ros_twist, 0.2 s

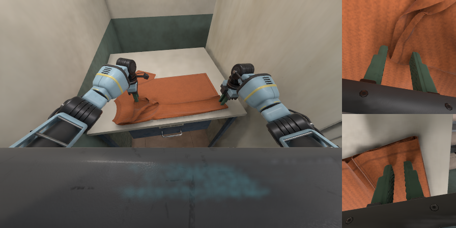R 565 -309 182, -2 11 -99, -99 -15 1, 16. L 599 214 182, -5 -1 -100, -99 -14 5, 34. Base. Head 0 54. Camera 92 0 714, 58 0 -81, 0 -100 0

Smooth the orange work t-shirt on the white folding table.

right_twist: {linear: {x: -0.001, y: 0.006, z: -0.033}, angular: {x: 0.00, y: 0.00, z: 0.00}}
right_gripper: {position: 0.016}
left_twist: {linear: {x: 0.008, y: 0.001, z: -0.030}, angular: {x: 0.00, y: 0.00, z: 0.00}}
left_gripper: {position: 0.034}
cmd_vel: {linear: {x: 0.000, y: 0.000}, angular: {z: 0.00}}
head: {pan: 0.00, tilt: 0.00}
